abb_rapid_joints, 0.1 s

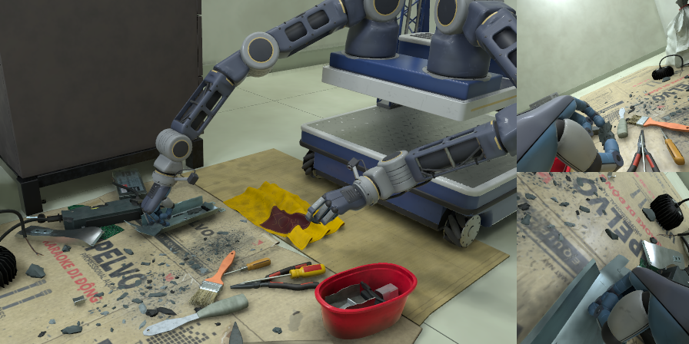R joints 23 108 28 33 -38 25 2, 808 -263 11, -28 6 -96, 96 -7 -28, 0, tips 18 37 68, 16 31 100, 5 37 63, -8 33 55. L joints 65 106 43 114 -38 -45 -36, 666 129 153, 43 -44 -79, -90 -15 -41, 14, tips 14 -21 91, 14 -57 91, 6 -38 52, -8 -36 46. Torso joints 24. Camera 1380 792 697, -59 -70 -41, -77 64 2
T_ROB_R: MoveAbsJ [23.0,107.5,28.4,32.8,-37.5,24.5,1.8], vmax, fine, tool0;
T_ROB_R: g_MoveTo 0.0;
T_ROB_R: Set_thumb [17.8,36.8,67.6];
T_ROB_R: Set_index [16.3,30.8,99.7];
T_ROB_R: Set_middle [5.4,36.6,62.7];
T_ROB_R: Set_ring [-8.4,33.3,55.2];
T_ROB_L: MoveAbsJ [65.4,105.8,43.0,113.8,-38.1,-45.4,-36.4], vmax, fine, tool0;
T_ROB_L: g_MoveTo 13.6;
T_ROB_L: Set_thumb [14.1,-21.1,90.9];
T_ROB_L: Set_index [14.3,-56.9,91.4];
T_ROB_L: Set_middle [5.5,-37.7,52.3];
T_ROB_L: Set_ring [-8.5,-36.5,46.3];
Set_torso [24.3];

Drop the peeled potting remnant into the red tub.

T_ROB_R: MoveAbsJ [22.9,108.0,28.4,32.4,-37.5,24.5,1.6], vmax, fine, tool0;
T_ROB_R: Set_thumb [18.5,37.7,68.3];
T_ROB_R: Set_index [15.2,34.4,101.7];
T_ROB_R: Set_middle [5.3,36.4,62.7];
T_ROB_R: Set_ring [-8.4,33.2,55.2];
T_ROB_L: MoveAbsJ [68.5,106.5,41.8,112.1,-39.5,-48.6,-29.3], vmax, fine, tool0;
T_ROB_L: g_MoveTo 0.0;
T_ROB_L: Set_thumb [14.2,-28.2,88.0];
T_ROB_L: Set_index [15.2,-49.7,87.9];
T_ROB_L: Set_middle [5.5,-37.7,52.2];
T_ROB_L: Set_ring [-8.5,-36.5,46.2];
Set_torso [25.5];
